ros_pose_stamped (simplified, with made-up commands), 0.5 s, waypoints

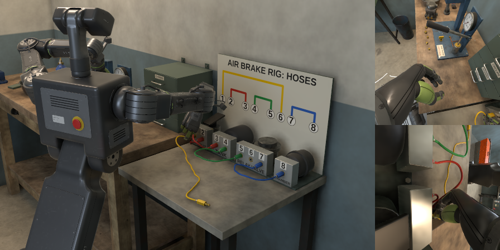R 564 -88 62, 20 53 -82, -88 -27 -39, 0, tips 14 42 125, 25 51 126, 6 55 128, -10 43 56, -22 42 51. L 393 182 295, 42 -44 -79, -19 -90 40, 16, tips 15 -31 125, 24 -62 126, 6 -62 125, -10 -40 66, -21 -39 60. Base. Camera -1041 -977 816, 82 45 -36, 48 -88 -1
right_pose: {position: {x: 0.5638, y: -0.0883, z: 0.0623}, orientation: {x: -0.795, y: 0.530, z: 0.065, w: 0.289}}
right_gripper: {position: 0.0000}
right_thumb: {thumb_x: 0.0138, thumb_y: 0.0425, thumb_z: 0.1254}
right_index: {index_x: 0.0245, index_y: 0.0512, index_z: 0.1260}
right_middle: {middle_x: 0.0064, middle_y: 0.0552, middle_z: 0.1278}
right_ring: {ring_x: -0.0102, ring_y: 0.0433, ring_z: 0.0558}
right_little: {little_x: -0.0218, little_y: 0.0416, little_z: 0.0509}
left_pose: {position: {x: 0.3926, y: 0.1822, z: 0.2947}, orientation: {x: 0.946, y: -0.045, z: 0.231, w: 0.224}}
left_gripper: {position: 0.0159}
left_thumb: {thumb_x: 0.0152, thumb_y: -0.0313, thumb_z: 0.1246}
left_index: {index_x: 0.0240, index_y: -0.0620, index_z: 0.1259}
left_middle: {middle_x: 0.0065, middle_y: -0.0623, middle_z: 0.1254}
left_ring: {ring_x: -0.0097, ring_y: -0.0404, ring_z: 0.0661}
left_little: {little_x: -0.0210, little_y: -0.0389, little_z: 0.0599}
base: {forward: 0.0000, left: 0.0000, turn_left: 0.000}

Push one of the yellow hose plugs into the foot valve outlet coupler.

right_pose: {position: {x: 0.5668, y: -0.0944, z: 0.0625}, orientation: {x: -0.790, y: 0.536, z: 0.049, w: 0.293}}
right_thumb: {thumb_x: 0.0167, thumb_y: 0.0516, thumb_z: 0.1203}
right_index: {index_x: 0.0235, index_y: 0.0501, index_z: 0.1240}
right_middle: {middle_x: 0.0063, middle_y: 0.0503, middle_z: 0.1229}
right_ring: {ring_x: -0.0102, ring_y: 0.0413, ring_z: 0.0619}
right_little: {little_x: -0.0208, little_y: 0.0396, little_z: 0.0569}
left_pose: {position: {x: 0.3962, y: 0.1809, z: 0.2936}, orientation: {x: 0.946, y: -0.045, z: 0.230, w: 0.223}}
left_gripper: {position: 0.0162}
left_thumb: {thumb_x: 0.0151, thumb_y: -0.0312, thumb_z: 0.1246}
left_index: {index_x: 0.0238, index_y: -0.0628, index_z: 0.1256}
left_middle: {middle_x: 0.0065, middle_y: -0.0626, middle_z: 0.1252}
left_ring: {ring_x: -0.0097, ring_y: -0.0404, ring_z: 0.0659}
left_little: {little_x: -0.0215, little_y: -0.0393, little_z: 0.0595}
base: {forward: 0.0002, left: -0.0001, turn_left: 0.000}
